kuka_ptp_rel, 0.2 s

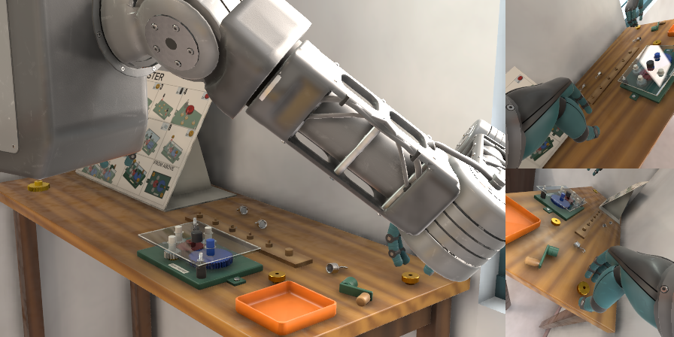R joints 27 45 -30 85 82 -72 -60, 532 -283 839, 0 0 -100, 30 96 0, 39, tips 15 20 124, 24 74 125, 6 74 125, -10 40 66. L joints 87 82 -104 119 83 -38 -2, 470 299 942, 0 0 -100, -77 64 0, 16, tips 15 -25 124, 15 -69 125, 6 -43 74, -10 -40 66. Torso joints 371. Base. Camera -546 -700 1278, 80 54 -24, 56 -83 -1

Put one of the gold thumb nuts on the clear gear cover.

R: PTP_REL {A1 -0.22, A2 -1.22, A3 -0.78, A4 -1.09, A5 -1.40, A6 1.45, A7 -0.19}
R: GRIP(33.5)
R: SET_thumb({thumb_x -0.1, thumb_y 4.3, thumb_z 0.0})
R: SET_index({index_x 0.0, index_y -5.7, index_z 0.0})
R: SET_middle({middle_x 0.0, middle_y -4.1, middle_z 0.0})
L: PTP_REL {A1 0.01, A2 0.06, A3 0.00, A4 0.02, A5 0.03, A6 -0.02, A7 -0.06}
